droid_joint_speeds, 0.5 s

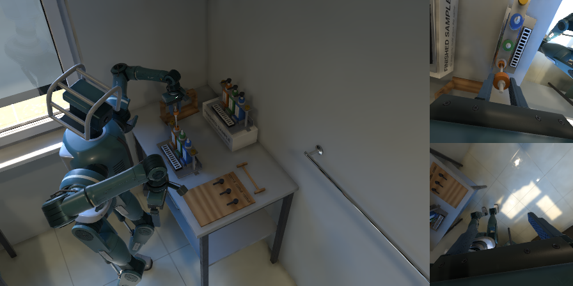R joints -9 134 36 95 -43 103 -151, 361 -317 518, 0 0 -100, 0 -100 0, 110. L joints 104 107 -90 128 -85 102 152, 260 442 265, 0 0 -100, -76 -65 0, 32. Torso joints 450. Base. Camera 612 -1075 1640, -7 69 -72, 99 11 1

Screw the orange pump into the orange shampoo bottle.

[0.00, 0.00, 0.00, -0.01, 0.00, 0.01, 0.00, 0.00, -0.20, 0.03, -0.44, 0.00, -0.35, -0.53, -0.03, 0.81, -0.003, 0.000, 0.000, 0.000]
